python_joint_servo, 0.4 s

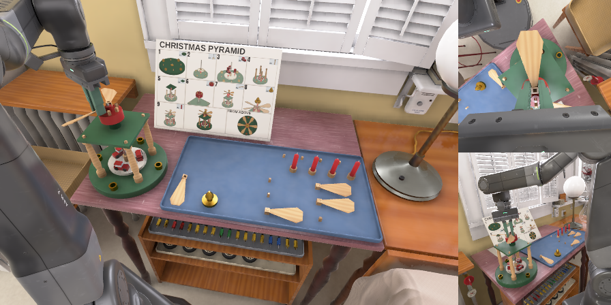R joints -53 16 80 1 89 -120, 354 288 242, -5 -5 -100, 12 99 -6, 13. Torso joints 310. Base. Camera 61 -282 643, 60 38 -70, 54 -84 1
arm.servo_j([-0.926, 0.273, 1.388, 0.012, 1.553, -2.089])
arm.gripper.move(0.013)
torso.move(0.310)
base.move(0.000, 0.000, 0.000)

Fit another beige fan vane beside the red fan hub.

arm.servo_j([-0.928, 0.273, 1.398, 0.012, 1.542, -2.088])
arm.gripper.move(0.008)
